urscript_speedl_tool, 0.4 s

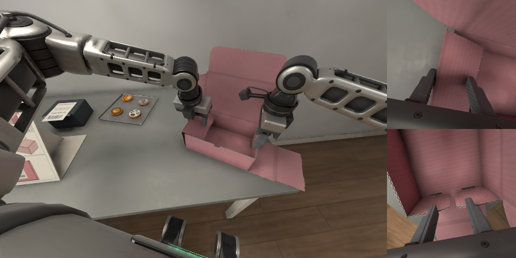R 209 328 260, 0 100 1, 38 -1 92, 46. L 15 339 354, 17 96 24, 91 -6 -40, 51. Base. Head 15 48. Camera 418, 0 74 68, 100 0 0

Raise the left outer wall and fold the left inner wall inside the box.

speedl(in_tool([-0.002, 0.000, 0.007, 0.00, 0.00, 0.00]), a=5) # right
rq_move(148) # right
speedl(in_tool([0.002, 0.004, -0.003, 0.07, -0.06, 0.03]), a=5) # left
rq_move(121) # left
set_base([0.000, 0.000, 0.000])
set_head([0.00, 0.00])
